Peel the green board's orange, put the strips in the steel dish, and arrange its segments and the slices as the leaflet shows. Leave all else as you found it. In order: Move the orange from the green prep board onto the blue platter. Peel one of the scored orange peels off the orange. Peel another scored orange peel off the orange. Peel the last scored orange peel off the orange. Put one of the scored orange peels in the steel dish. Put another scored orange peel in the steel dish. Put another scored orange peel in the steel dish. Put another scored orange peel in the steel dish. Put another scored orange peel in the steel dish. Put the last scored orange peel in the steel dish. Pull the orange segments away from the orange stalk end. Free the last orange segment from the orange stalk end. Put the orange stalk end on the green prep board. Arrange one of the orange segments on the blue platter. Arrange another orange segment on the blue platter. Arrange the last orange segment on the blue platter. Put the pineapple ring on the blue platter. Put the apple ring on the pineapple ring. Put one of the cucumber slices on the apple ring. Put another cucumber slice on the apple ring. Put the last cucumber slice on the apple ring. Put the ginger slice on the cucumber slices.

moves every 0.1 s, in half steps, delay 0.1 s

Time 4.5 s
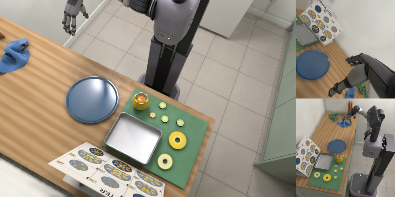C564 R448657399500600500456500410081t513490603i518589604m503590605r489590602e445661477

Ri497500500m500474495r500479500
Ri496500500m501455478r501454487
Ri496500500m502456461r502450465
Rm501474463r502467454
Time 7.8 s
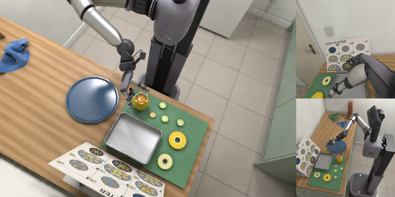C564 R513683334571549449438509422060t513489603i513588604m505537563r492534555e444647426

R696476563503410446500e536492429
R679488588515404463500e536492436
R654510607528404482500e539490439
R626538620539406504500e540490442
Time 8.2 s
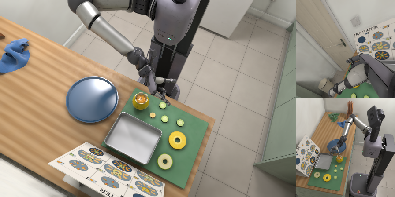C564 R544678342597521486482521404060t513489603i513588604m505537563r492534555e450646415

R594568625549414528500e542490444
R561598625555426551500e547490444
R523622615558442573500e549492446
R489634601556458591500e552492447
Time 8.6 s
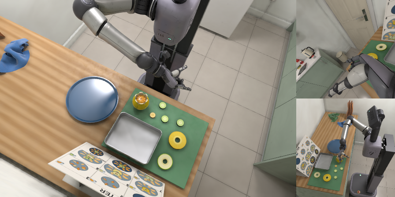C564 R561686363590524537524543413060t513489603i513588604m505537563r492534555e456644406

R459634579548476606500e551490451
R435626557536492615500e554488453
R416612534520508618500e555488456
R404592511503520617500e554486461
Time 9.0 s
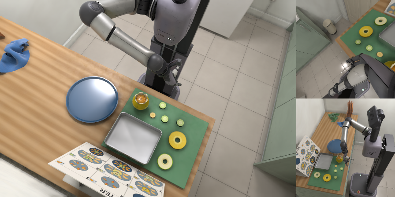C564 R556708378562548562509574433060t513489603i513588604m505537563r492534555e463643399

R399570489487528612500e553490463
R399548470471532604500e553488468
R407526455459534594500e551490470
R417506447449534582500e548492473
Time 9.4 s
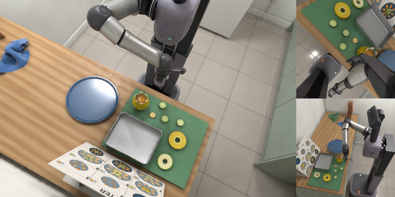C564 R540722378531577555458563435060t513489603i513588604m505537563r492534555e471642393

R430488443444532571500e542498475
R443476443440530560500e539498479
R456468445439526550500e538498481
R467462450442522540500e535496484
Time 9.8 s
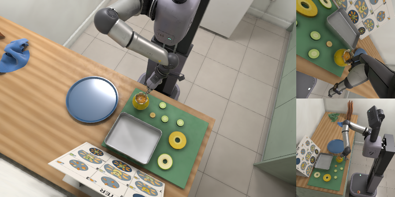C564 R527722369503596528429522433060t513489603i513588604m505537563r492534555e477641389

R475462458446518533500e532494487
R484464463453516524500e524498490
R489470472461512517500e518498492
R493476479470508512500e513500494
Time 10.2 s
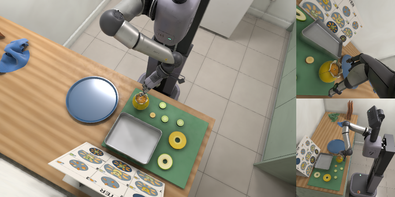C564 R522717360485599500421488440060t513489603i513588604m505537563r492534555e482641387

R496484487482504508500
R498492494489502504500
hold
hold
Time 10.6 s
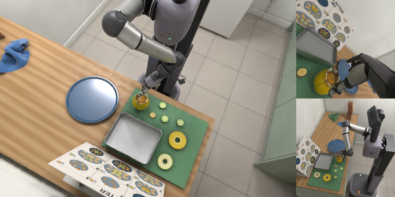C564 R521714357480597487419477446060t513489603i513588604m505537563r492534555e484641387

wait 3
R503498501
hold
hold
R499520511501500502500t500508501i500492501e516492497
R494542519t500512501i500488501e523498492
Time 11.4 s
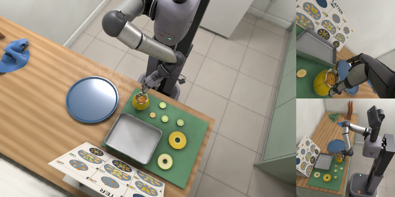C564 R521714357480597486419476446060t513490603i513587604m505537563r492534555e484640387

R492558526t500513501i500488500
R491556524t500512500
R494542519t500512500i500493499
Rt500513500i500488500
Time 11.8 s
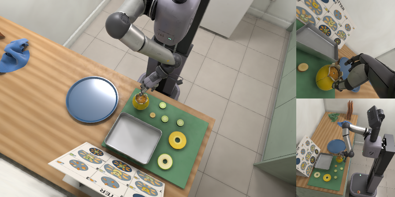C564 R520722360479597487420475446037t513505605i513573605m505537563r492534555e487641385

Rt500512500i500487500
Rt500510500i500488500
Rt500508500i500495500
Rt500502500i500495500
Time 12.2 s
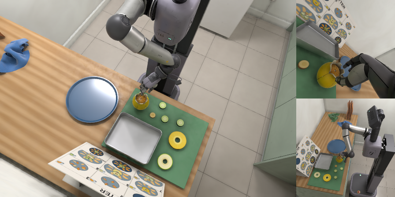C564 R519724361480597487419476446017t513519605i513559605m505537563r492534555e488642384

Rt500503500
Rt500503499i500495499m500500499
R504508501t500511497i501488497m500500497r500500498
R507518502t500501500i500499500m501500500r500499500
